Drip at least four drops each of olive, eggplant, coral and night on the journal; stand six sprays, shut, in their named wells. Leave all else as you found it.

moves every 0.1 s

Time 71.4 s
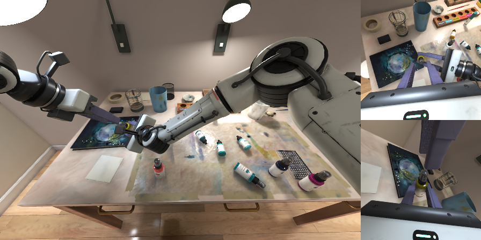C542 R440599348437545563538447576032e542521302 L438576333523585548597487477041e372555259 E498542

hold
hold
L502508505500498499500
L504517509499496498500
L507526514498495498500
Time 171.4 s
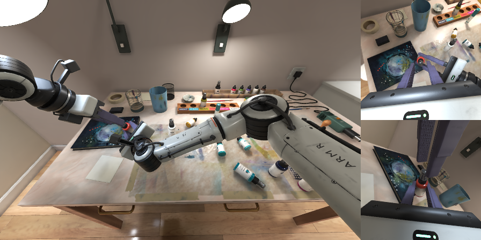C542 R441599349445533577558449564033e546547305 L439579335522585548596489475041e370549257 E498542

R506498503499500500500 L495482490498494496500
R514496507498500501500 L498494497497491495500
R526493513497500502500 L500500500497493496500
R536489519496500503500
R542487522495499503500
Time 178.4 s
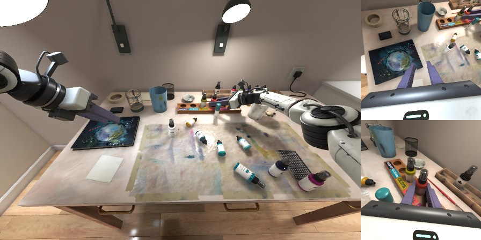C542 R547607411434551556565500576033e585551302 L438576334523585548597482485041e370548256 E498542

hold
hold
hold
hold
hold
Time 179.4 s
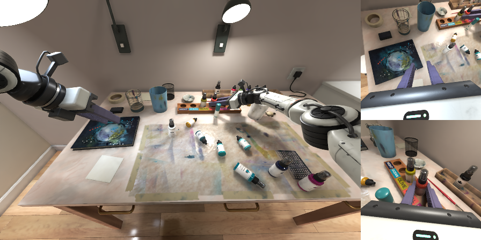C542 R547607411434551556565500576033e585551302 L438576334523585548597482485041e370548256 E498542

hold
hold
hold
hold
hold
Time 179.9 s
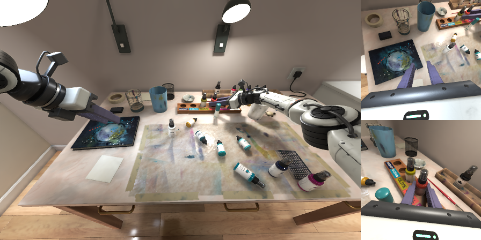C542 R547607411434551556565500576033e585551302 L438576334523585548597482485041e370548256 E498542

hold
hold
hold
hold
hold
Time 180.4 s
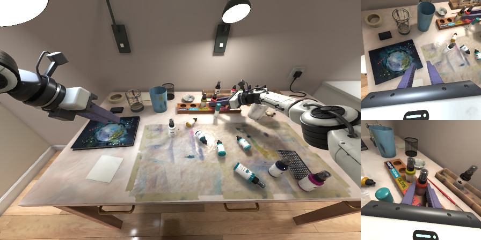C542 R547607411434551556565500576033e585551302 L438576334523585548597482485041e370548256 E498542

hold
hold
hold
hold
hold
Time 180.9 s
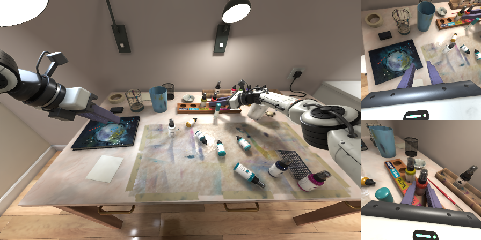C542 R547607411434551556565500576033e585551302 L438576334523585548597482485041e370548256 E498542

hold
hold
hold
hold
hold
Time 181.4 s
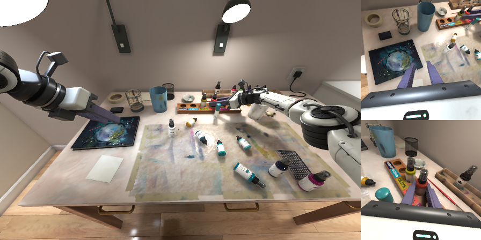C542 R547607411434551556565500576033e585551302 L438576334523585548597482485041e370548256 E498542

hold
hold
hold
hold
hold
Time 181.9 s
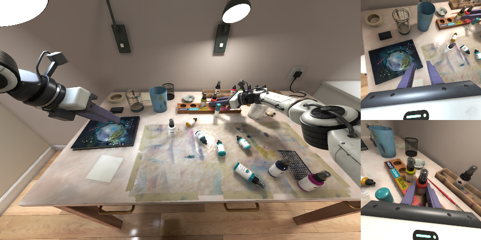C542 R547607411434551556565500576033e585551302 L438576334523585548597482485041e370548256 E498542

hold
hold
hold
hold
hold
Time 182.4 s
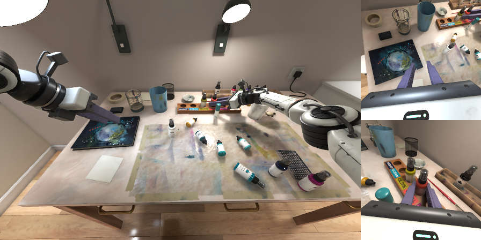C542 R547607411434551556565500576033e585551302 L438576334523585548597482485041e370548256 E498542

hold
hold
hold
hold
hold
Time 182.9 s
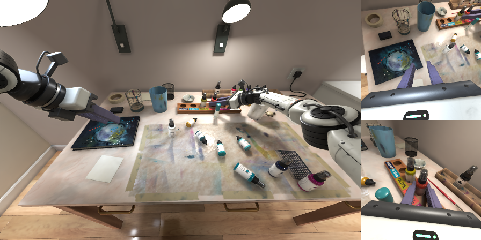C542 R547607411434551556565500576033e585551302 L438576334523585548597482485041e370548256 E498542

hold
hold
hold
hold
hold
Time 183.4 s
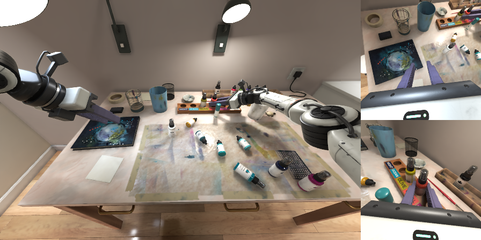C542 R547607411434551556565500576033e585551302 L438576334523585548597482485041e370548256 E498542

hold
R500500500
hold
hold
hold
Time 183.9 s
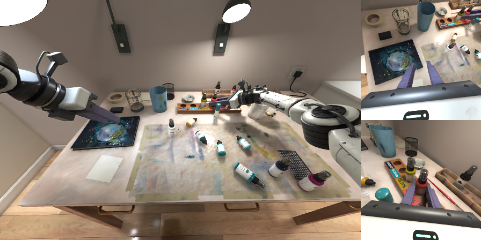C542 R547607411435551556565500576033e585551302 L438576334523585548597482485041e370548256 E498542

R500500500500500500510
hold
hold
hold
hold
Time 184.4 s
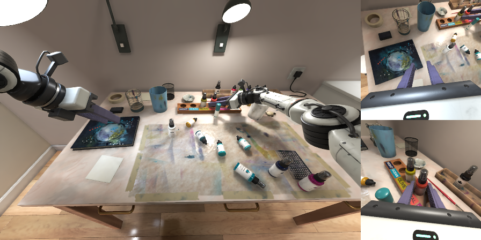C542 R547607411435551556565500576043e585551302 L438576334523585548597482485041e370548256 E498542

hold
hold
hold
R504498496
R510493492
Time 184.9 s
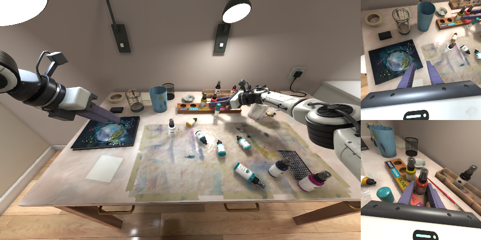C542 R549607410435551556565500576043e587550301 L438576334523585548597482485041e370548256 E498542

R518480485500499500500
R522469479500498499528
R521461476500497499500
R516457475499496499500
R513457475498495498500e525474479
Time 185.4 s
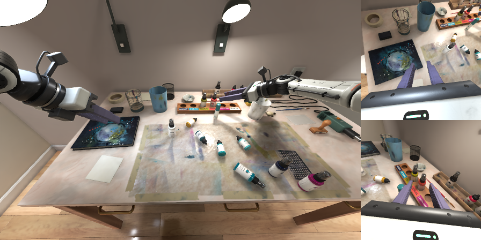C542 R559587398433552553561499579068e606533291 L438576334523585548597482485041e370548256 E498542

R512461473498494498500
R514476466499495498500
R517491459499496499500e532494465
R520501454499497499500
R522506451
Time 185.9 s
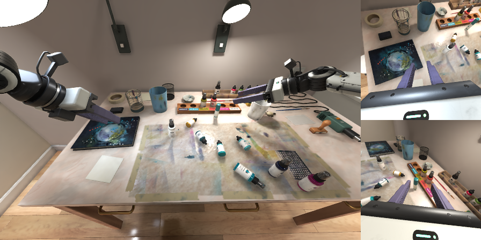C542 R568580377432555548556498583071e622527274 L438576334523585548597482485041e370548256 E498542

R522508450499498500500e530514453
R522509450499498500500e526517452
R522509450499498500500e521518453
R522508450499498500500
R523509450499498499500
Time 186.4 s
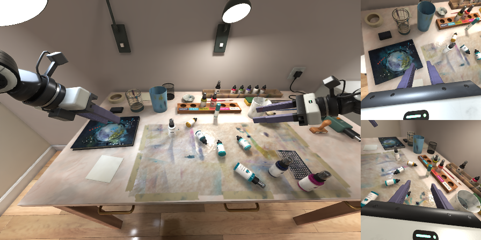C542 R580584349431556546554498584071e636536247 L438576334523585548597482485041e370548256 E498542

R523508451499498499500
R523507450498498499500
R524505450498497499500
R525502450
R525500451499497500500
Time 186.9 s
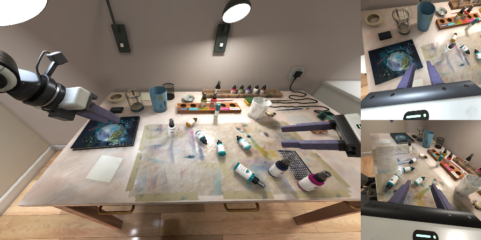C542 R595586319430558542551498586071e636550216 L438576334523585548597482485041e370548256 E498542

R525499450498497499500e491518463
R525499450498497499500e489516465
R525498452498497499500e489512470
R524499456498497499500e490508476
R518499467
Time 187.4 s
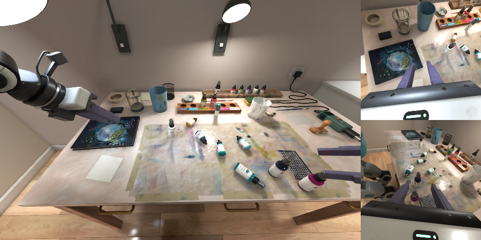C542 R606585297430560539548499588071e631556201 L438576334523585548597482485041e370548256 E498542

R511499479499498500500
R505500490
R502500497
hold
hold
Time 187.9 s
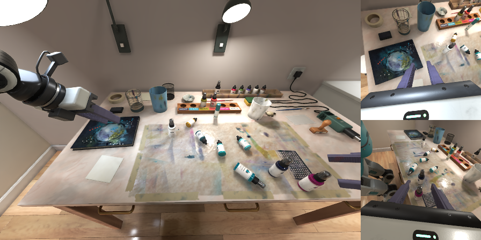C542 R608585293429560537546500589071e630556198 L438576334523585548597482485041e370548256 E498542

hold
R499509501500500501492
R498519502501500502500
R496532502502500503500e497508498
R495540502502500503500e497511500
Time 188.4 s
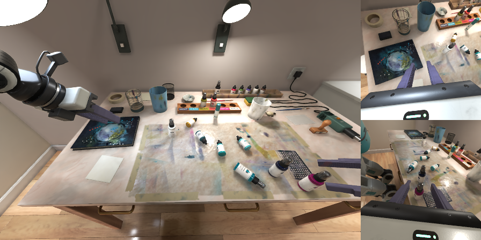C542 R607596294427557538546500589063e629558198 L438576334523585548597482485041e370548256 E498542

R495540502501500503500e497509499
R497534501501501502492e498508501
R499523500
R500513500
hold
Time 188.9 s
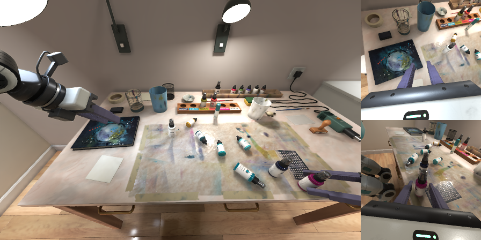C542 R606609294426554539547500588055e629562199 L438576334523585548597482485041e370548256 E498542

R500501500
R500500500500500500492
hold
R500500500500500500492
hold
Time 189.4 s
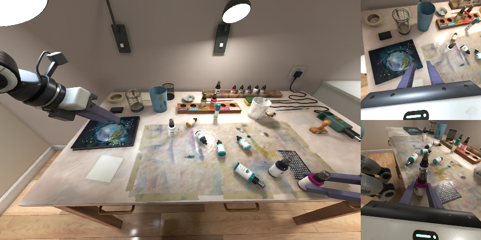C542 R606609294426554539547500588039e629562199 L438576334523585548597482485041e370548256 E498542

R500500500500500500492
hold
R500500500500500500492
hold
hold
